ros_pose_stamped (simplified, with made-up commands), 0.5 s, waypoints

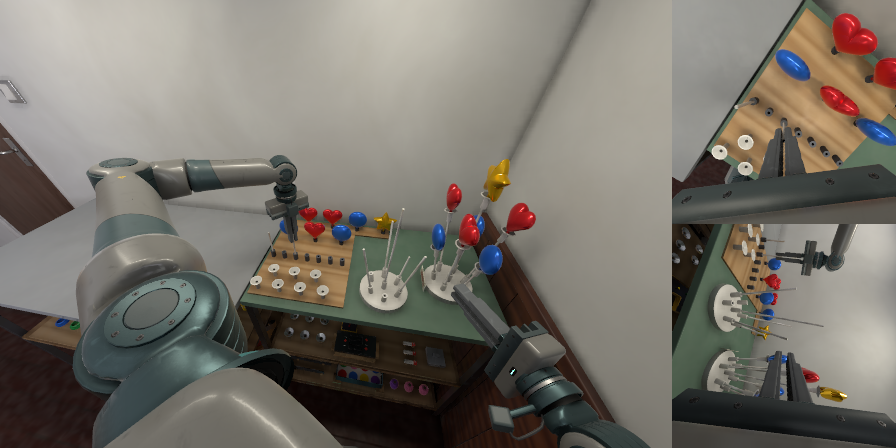R 500 86 240, 52 84 -12, 6 10 99, 9. L 417 606 115, 0 0 -100, 99 -15 0, 4. Base. Head 46 38. Camera 113 65 650, 54 57 -62, 72 -69 0
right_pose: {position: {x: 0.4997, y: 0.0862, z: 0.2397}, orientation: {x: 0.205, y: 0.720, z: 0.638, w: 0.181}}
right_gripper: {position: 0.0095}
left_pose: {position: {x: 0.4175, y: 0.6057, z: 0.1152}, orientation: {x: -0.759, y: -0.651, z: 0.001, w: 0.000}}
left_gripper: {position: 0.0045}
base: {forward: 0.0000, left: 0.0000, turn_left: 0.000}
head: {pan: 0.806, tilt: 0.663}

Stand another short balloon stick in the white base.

right_pose: {position: {x: 0.4996, y: 0.0859, z: 0.2399}, orientation: {x: 0.203, y: 0.719, z: 0.640, w: 0.180}}
right_gripper: {position: 0.0098}
left_pose: {position: {x: 0.4325, y: 0.5636, z: 0.1652}, orientation: {x: -0.759, y: -0.651, z: -0.001, w: 0.000}}
left_gripper: {position: 0.0000}
base: {forward: -0.0004, left: 0.0004, turn_left: 0.000}
head: {pan: 0.803, tilt: 0.663}
